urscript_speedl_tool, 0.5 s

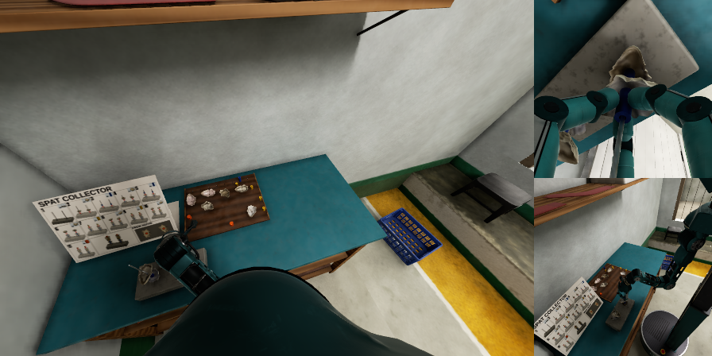R -316 697 195, -15 99 -4, 56 5 -83, 13, tips 0 -13 152, 12 7 152, -15 8 152. Base. Camera 825, 0 77 64, 100 0 0

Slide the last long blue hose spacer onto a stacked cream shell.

speedl(in_tool([0.000, 0.000, 0.000, 0.00, 0.00, 0.00]), a=5)
rq_move(220)
set_thumb([0.000, -0.009, 0.000])
set_index([0.006, 0.004, 0.003])
set_middle([-0.003, 0.003, 0.000])
set_base([0.000, 0.000, 0.000])
